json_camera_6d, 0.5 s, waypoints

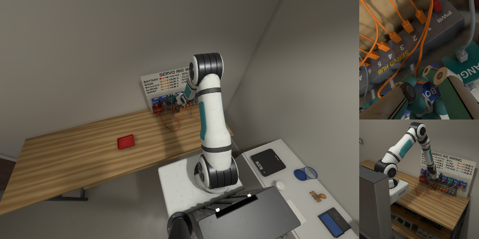R 1 -169 1068, -21 -9 97, -25 -96 -14, 35, tips 0 28 100, 9 -3 147, 16 19 107, -16 18 107, -9 -6 147. Camera 949, 0 -56 -83
{"arm": {"position": [0.001, -0.169, 1.068], "rotation": [-0.945, 0.271, -0.184, -0.247, -0.959, -0.141], "gripper": 0.035, "thumb": [0.000, 0.028, 0.100], "index": [0.009, -0.003, 0.147], "middle": [0.016, 0.019, 0.107], "ring": [-0.016, 0.018, 0.107], "little": [-0.009, -0.006, 0.147]}}

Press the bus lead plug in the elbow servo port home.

{"arm": {"position": [0.015, -0.131, 1.042], "rotation": [-0.945, 0.270, -0.183, -0.246, -0.959, -0.142], "gripper": 0.035, "thumb": [0.000, 0.028, 0.100], "index": [0.012, -0.003, 0.147], "middle": [0.016, 0.020, 0.107], "ring": [-0.015, 0.019, 0.107], "little": [-0.011, -0.003, 0.147]}}
